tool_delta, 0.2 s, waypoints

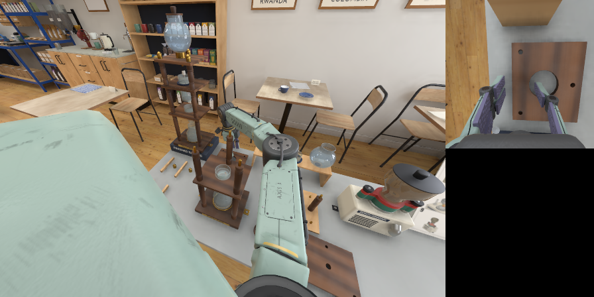R 62 576 633, 18 98 -1, -38 6 -92, 56. Base. Head 48 42. Camera 613, 0 67 75, 100 0 0

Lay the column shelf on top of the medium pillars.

R498501513500500500500 B500500500 E499500
